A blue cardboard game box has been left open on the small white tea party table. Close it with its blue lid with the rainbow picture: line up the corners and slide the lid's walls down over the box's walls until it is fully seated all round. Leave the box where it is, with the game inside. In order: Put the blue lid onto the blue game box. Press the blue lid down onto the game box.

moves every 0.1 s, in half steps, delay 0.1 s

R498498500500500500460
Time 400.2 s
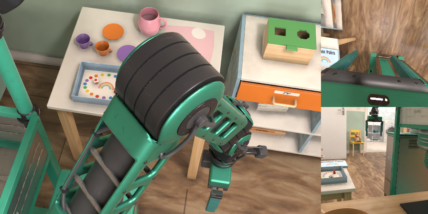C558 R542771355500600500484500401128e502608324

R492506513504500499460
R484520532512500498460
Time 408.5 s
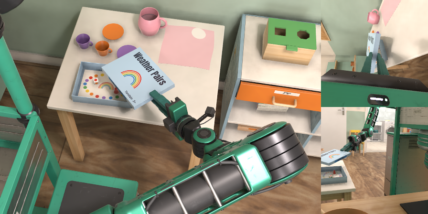C558 R500795443446535576523594474018e556687342

R461502537500462498500
R463502537500464498500
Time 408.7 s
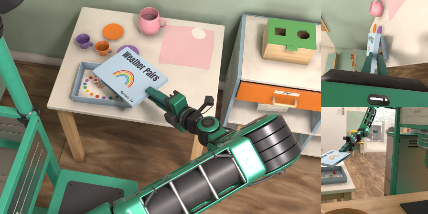C558 R496796447435535568527594478018e554689347

R462502539500462498500
R464502542500462498500
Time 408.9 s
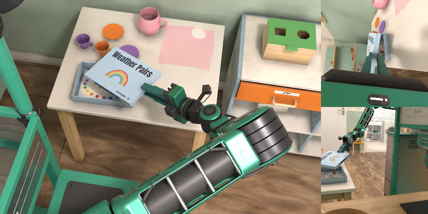C558 R493796451427535558530593481017e551692353

R464504542500462498500
R466504542500462500500
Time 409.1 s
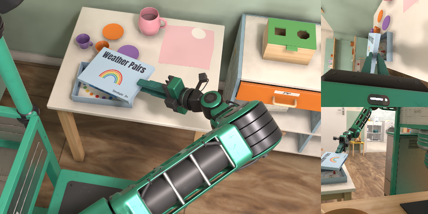C558 R489796455420536547534593486017e548696359

R468502540500464500500
R473500535500468498500
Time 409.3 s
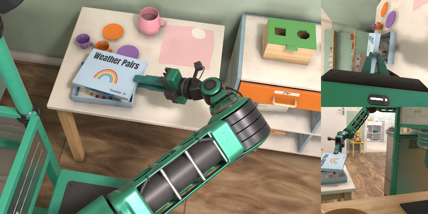C558 R486797459414536535536593491017e544703364

R476498531502472498500
R483496524502478500500
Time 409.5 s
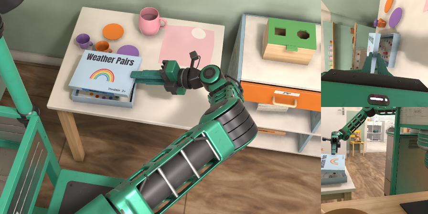C558 R483797463410537525537593495017e540712369

R488500516500484500500
R493502509500490500500
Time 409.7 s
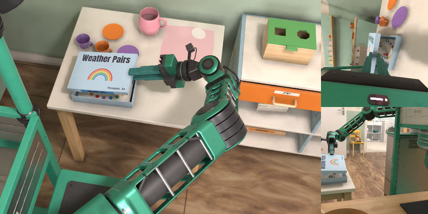C558 R481797466409537517538593499017e536719373

R495506503
R496508501
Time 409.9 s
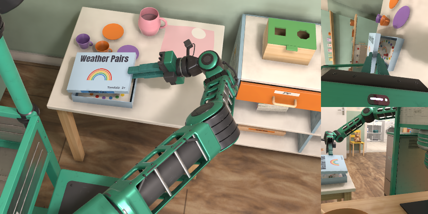C558 R481797467408538513538593500017e533723374

R496506499
R496504499500498500500
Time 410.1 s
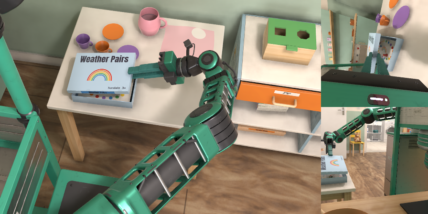C558 R481798467408537513538593500017e533725374

hold
hold
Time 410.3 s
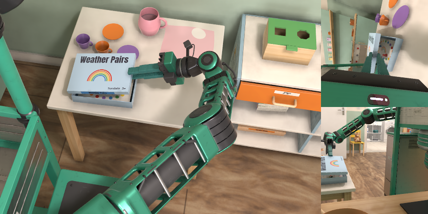C558 R481799467408537513538593500017e533726375

hold
hold
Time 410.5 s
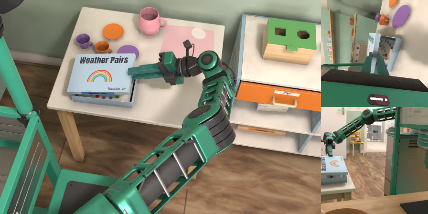C558 R481799467408537512538593501017e532727375

hold
R496498499
hold
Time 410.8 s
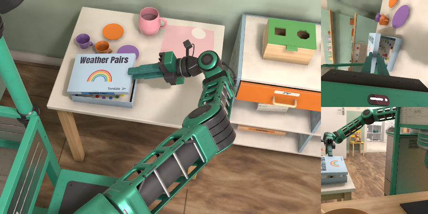C558 R481799467408537512538593501017e532727375

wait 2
R497510495
R495520495
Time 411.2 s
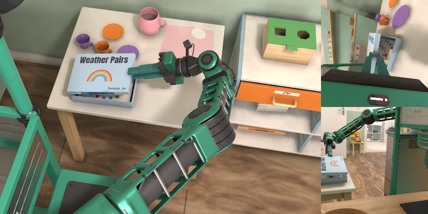C558 R481799467408537512538593501017e532727375

R497524495
R498516500
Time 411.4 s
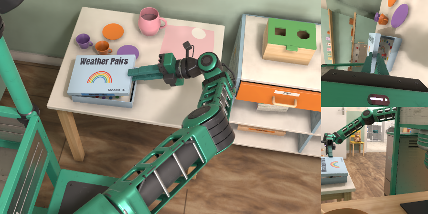C558 R480801467408537512538593501017e532728375

R500508502
R501502506
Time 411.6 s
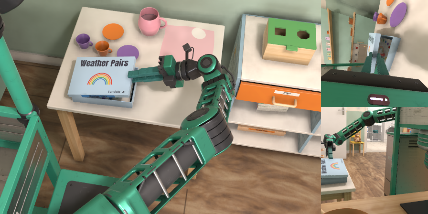C558 R481804467408537512538593501017e531730375

R501506504494500501500
R500512500492502501500e484548498
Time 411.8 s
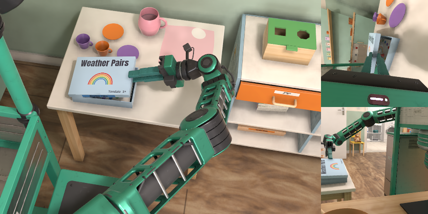C558 R481804467408537512538593501017e530732375

R500516498494502501500e488542496
R503518496496502499508e491538495
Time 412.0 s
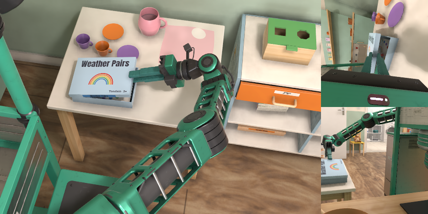C558 R481805468408537511537593498017e529735375

R503518496e493534495
R503518496498500498500
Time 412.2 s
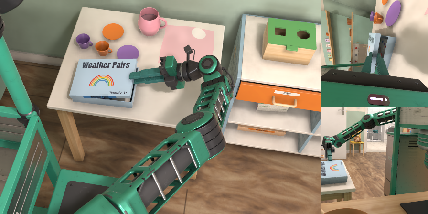C558 R482807468408537511537593496017e528737375

R502520498499500496500
R504522499499500492500
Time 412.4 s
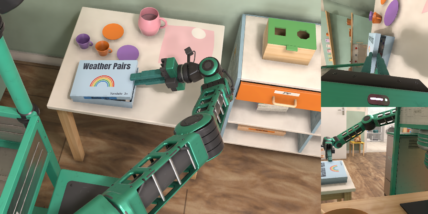C558 R482808467408537511536593496018e527740375

R504524499
R502524498499500492500
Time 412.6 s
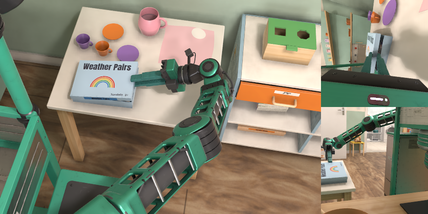C558 R483811467408537511537593496018e526741375

R500524498
R498528498499500496510
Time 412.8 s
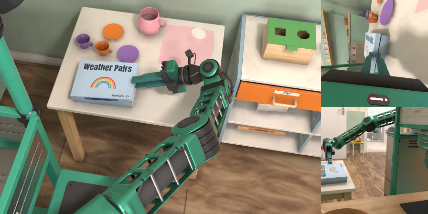C558 R483813467408539511538592496019e526742376

R496518497500500498509
R496504497500500498500
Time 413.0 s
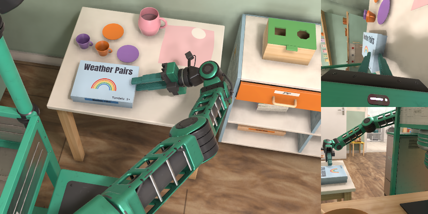C558 R484816467409540511539592495029e524744376

hold
hold
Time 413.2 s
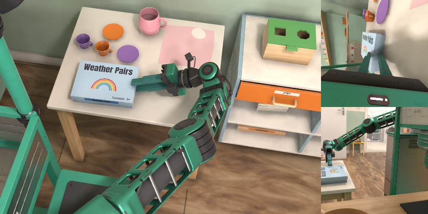C558 R484817467409540511539592495029e524745376

hold
hold
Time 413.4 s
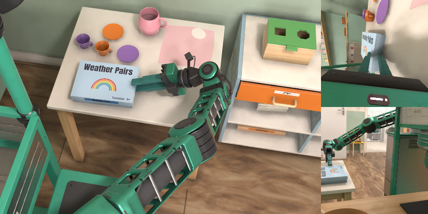C558 R484817467409540510540592495028e524744376

hold
R505480497
R510462497500500498472
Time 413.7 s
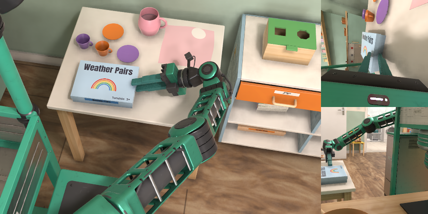C558 R484817467409540510540591495028e524744376

R500444502499500490500
R477440503498500482500
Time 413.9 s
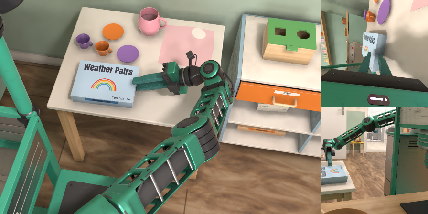C558 R485815467409540511540591495028e526741376

R447450505497500475500
R423470506496500471500
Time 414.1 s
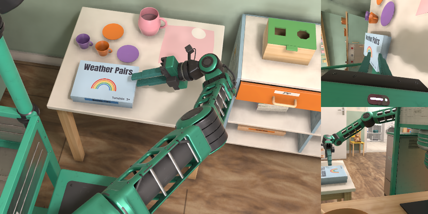C558 R483808468412546511546589495028e529728377

R406492509496500471500
R410506510496500471500
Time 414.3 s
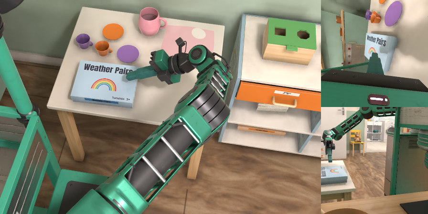C558 R476805468416554510554584494000e525711383

R422522508497500475500
R434528507499500480500
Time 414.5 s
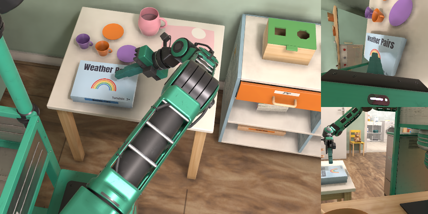C558 R469805469421560510560580493000e517699388

R451532505498500486500
R465528503497500490500
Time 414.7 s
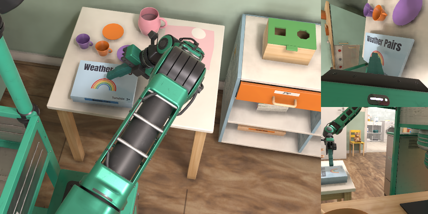C558 R461807470426567509566575492000e510694392

R484524502
R494520501
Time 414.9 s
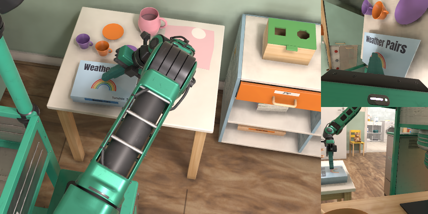C558 R456811471429570508570571491000e506693394

R500518500
R498516500
